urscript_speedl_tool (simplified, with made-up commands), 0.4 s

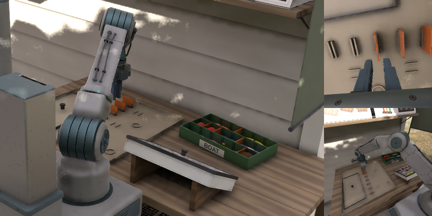R -121 808 1883, 0 100 -1, 62 1 79, 17. Base. Camera 895, 3 41 91, 100 -7 0

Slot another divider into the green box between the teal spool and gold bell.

speedl(in_tool([0.029, -0.002, 0.001, 0.01, 0.00, -0.06]), a=5)
rq_move(216)
set_base([0.000, 0.000, 0.000])
